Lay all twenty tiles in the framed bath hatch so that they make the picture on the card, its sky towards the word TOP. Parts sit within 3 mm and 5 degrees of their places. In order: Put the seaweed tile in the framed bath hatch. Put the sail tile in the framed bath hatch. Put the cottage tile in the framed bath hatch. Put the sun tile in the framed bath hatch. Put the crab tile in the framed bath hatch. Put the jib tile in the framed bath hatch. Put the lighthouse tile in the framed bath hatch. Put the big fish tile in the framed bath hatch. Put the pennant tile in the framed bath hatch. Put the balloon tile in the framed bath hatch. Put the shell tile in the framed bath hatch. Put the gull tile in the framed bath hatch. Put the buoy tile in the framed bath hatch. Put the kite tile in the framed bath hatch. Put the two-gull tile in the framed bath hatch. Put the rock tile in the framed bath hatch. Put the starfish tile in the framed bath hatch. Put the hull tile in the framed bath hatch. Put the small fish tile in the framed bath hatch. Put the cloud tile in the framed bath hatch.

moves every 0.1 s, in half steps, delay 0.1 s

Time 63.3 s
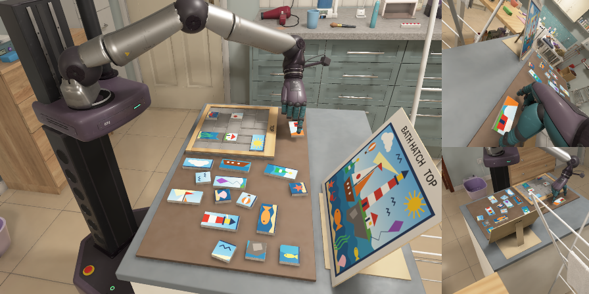C536 R553633467500600499493499400066t515492624i515602625m506543574r490540566l478539560e475547471

hold
hold
R497518501501500498500t499507501i500495501
R497536501
R497536501t500506500i500496500
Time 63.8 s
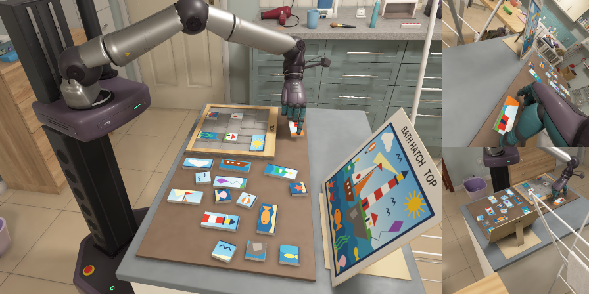C536 R553635467500600500492500400061t515495624i515598626m506543574r490540566l478539560e475548471

R497522501t500504500i500497500
Rt500499500i500497500
R496502499500498500500t500504501r500500499
Rt501512501i501491501m500500498r500500497l501500498
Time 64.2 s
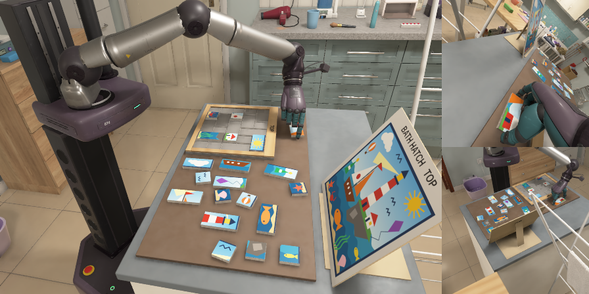C536 R553639467500600500492500400058t515497624i515596626m506543574r490540566l478539560e476550471

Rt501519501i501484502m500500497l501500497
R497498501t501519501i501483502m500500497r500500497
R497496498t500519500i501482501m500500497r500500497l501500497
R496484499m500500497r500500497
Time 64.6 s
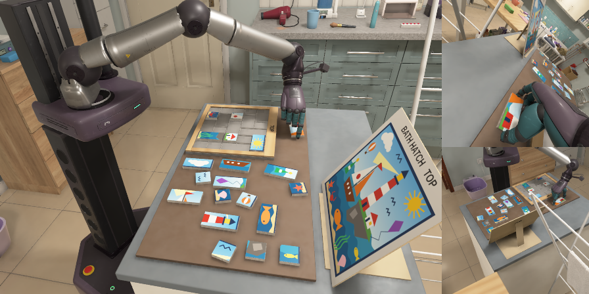C536 R553639467500600500493500400055t515499625i515595626m506543571r490540563l479539557e476549471

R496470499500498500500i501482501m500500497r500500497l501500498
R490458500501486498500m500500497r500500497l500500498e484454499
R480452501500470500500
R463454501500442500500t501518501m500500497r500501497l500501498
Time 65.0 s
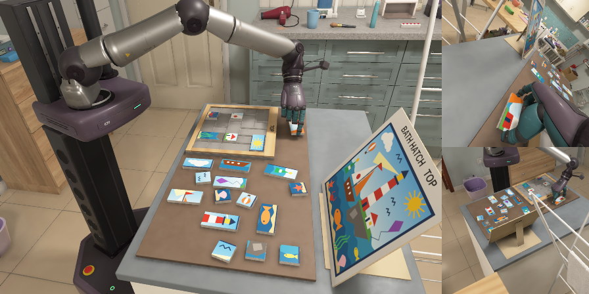C536 R553635467500600500497500400055t515500624i515595626m506544567r490540559l479539554e473543470

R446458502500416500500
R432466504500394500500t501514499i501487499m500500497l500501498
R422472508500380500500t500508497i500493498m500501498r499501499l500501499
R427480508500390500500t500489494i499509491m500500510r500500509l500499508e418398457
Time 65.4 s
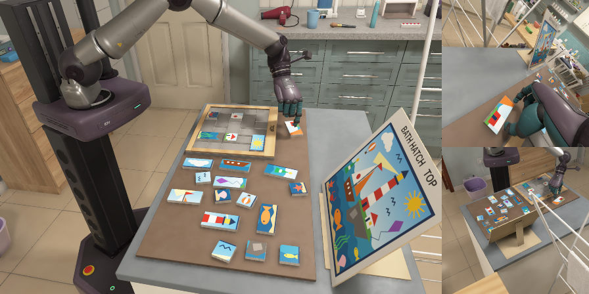C536 R546628467500600500541500409025t516520625i516575626m507544564r490541557l479540552e462523463

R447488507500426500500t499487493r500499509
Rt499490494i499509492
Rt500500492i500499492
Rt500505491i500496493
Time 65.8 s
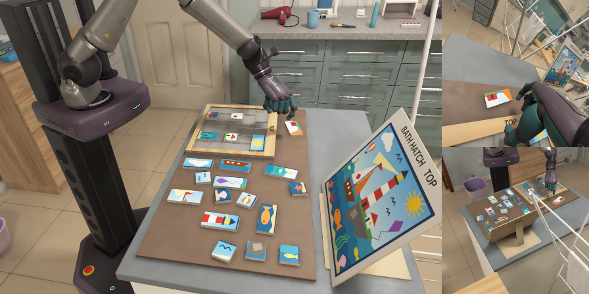C536 R538627468501600500573499431039t515509618i515584617m507543574r490540565l479539560e455515460

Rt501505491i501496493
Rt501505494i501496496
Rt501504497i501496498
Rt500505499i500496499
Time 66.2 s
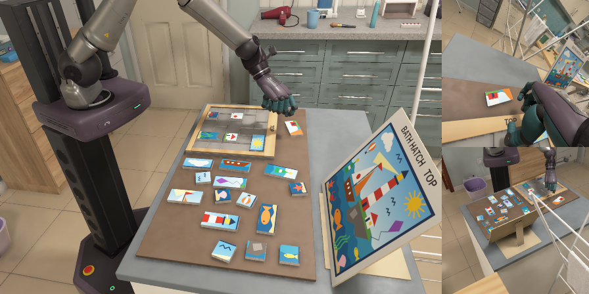C536 R538627469500600500574500433029t516516607i516577608m507544574r490540566l479539560e455515460

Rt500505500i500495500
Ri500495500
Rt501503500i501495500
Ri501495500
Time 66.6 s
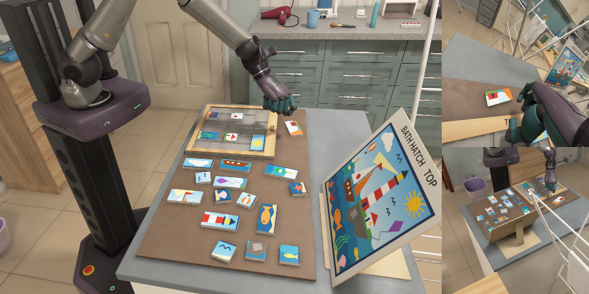C536 R538627469500600500574500432021t516522607i517571608m507544574r490540566l479539560e455515460

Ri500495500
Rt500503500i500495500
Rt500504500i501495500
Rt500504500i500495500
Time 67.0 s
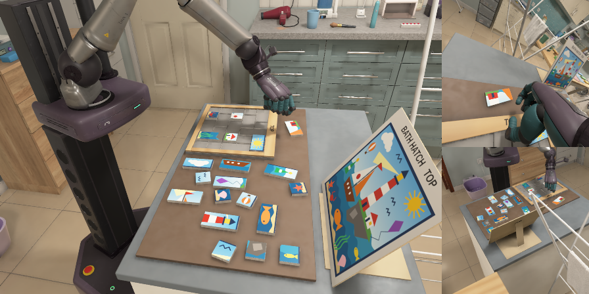C536 R538627469500600500574500432015t517525606i517565608m507544574r490540566l479539560e455515460

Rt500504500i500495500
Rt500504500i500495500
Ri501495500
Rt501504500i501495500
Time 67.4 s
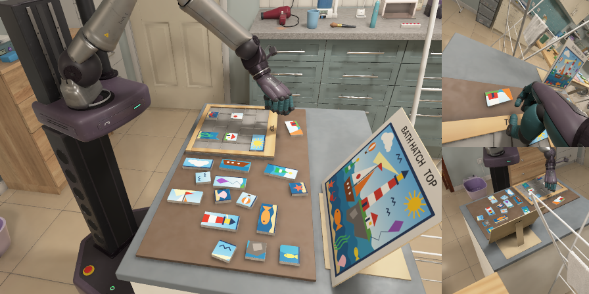C536 R538627468500600500574500432006t517530607i518559608m507544574r490540566l479539560e455515460

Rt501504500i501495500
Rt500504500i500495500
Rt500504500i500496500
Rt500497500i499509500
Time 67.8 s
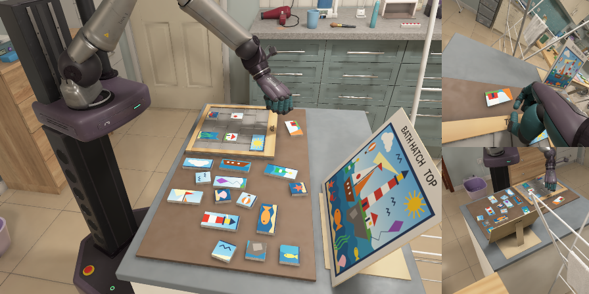C536 R538627468500600500574500432000t518534607i519553608m507544574r490540566l479539560e455515460

R498498499500502500500t499484500i497524500
R500498500500504500500t497480507i496527509
R503498499500508500500t498478515i496531517
R504498501500512500500t498473516i499528514
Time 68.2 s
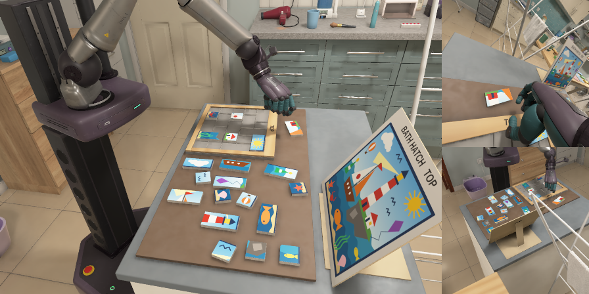C536 R538627468500600500573500431028t516518612i515578615m507544574r490540566l479539560e455515460

R507498500500516500500t501478509i501518505
R509498501500518500500t500487502
R510498500500520500500t500495499
R510498500500520500500
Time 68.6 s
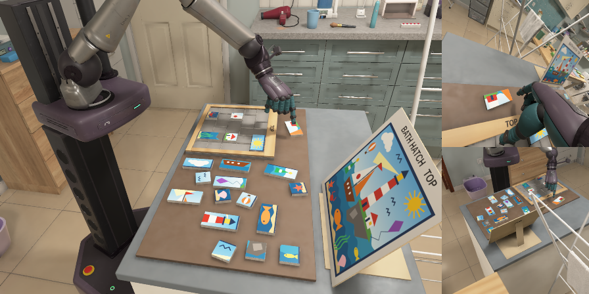C536 R540627468500600500567500426065t516493625i515602625m507544574r490540566l479539560e457517461

R508498498500520500500
R508498498500520500500
R508498498500520500500
R508498498500520500500
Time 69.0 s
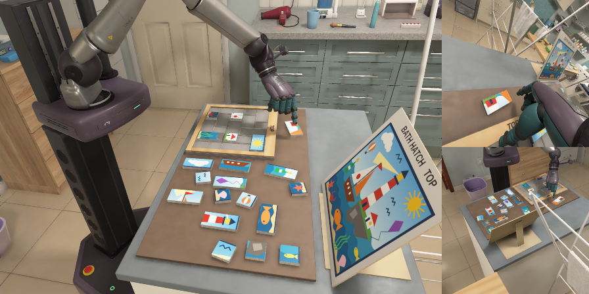C536 R541627468500600500558500419066t515492624i515602625m507544574r490540566l479539560e459520462

R510498500500518500500
R510498500500518500500
R510498500500518500500
R508498498500520500500
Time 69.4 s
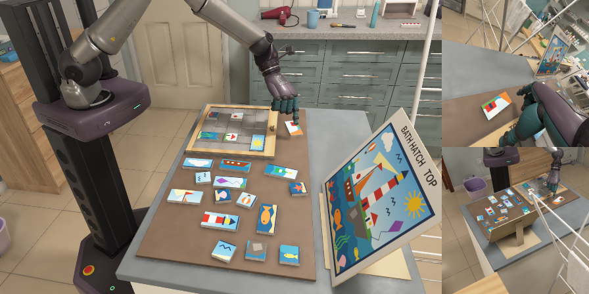C536 R543627468500600500549500413066t515492624i515602625m507544574r490540566l479539560e462522464

R508498498500520500500
R508498498500520500500
R508498498500520500500
R510498500500520500500
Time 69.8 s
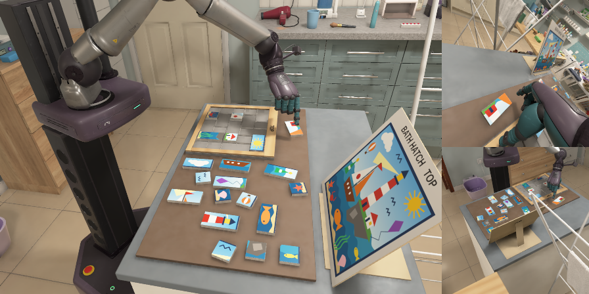C536 R545627468500600500540500408066t515492624i515602625m507544574r490540566l479539560e464525465

R510498500498520499500
R510498500500520500500
R508498498500520500500
R508498498500518500500
